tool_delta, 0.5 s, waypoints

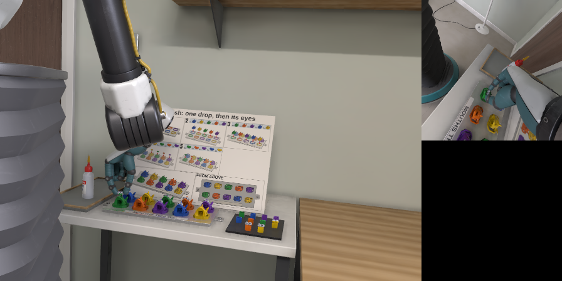R -222 282 1000, 9 98 -16, -98 12 16, 5, tips 15 33 125, 16 61 125, 6 44 71, -10 41 63, -21 39 57. Base. Camera 336, 1 13 99, 100 -6 0

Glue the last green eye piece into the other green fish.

R497501506500515500495t500503499i500498499m500500500r500500500l499500501 B500500500
